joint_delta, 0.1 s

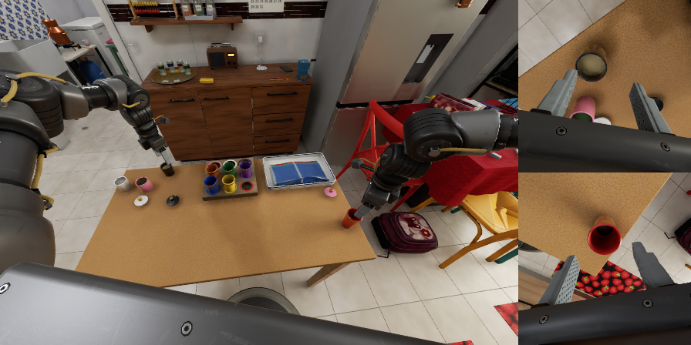R joints 110 38 -122 120 -66 4 -73, 457 -277 138, 0 0 -100, 87 -49 0, 66. L joints 102 43 -127 64 -67 21 82, 590 500 113, -1 -1 -100, -50 -87 1, 66. Torso joints 741. Base. Camera 127 12 633, 64 10 -76, 15 -99 0

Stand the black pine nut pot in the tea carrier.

L466490492443523513469500
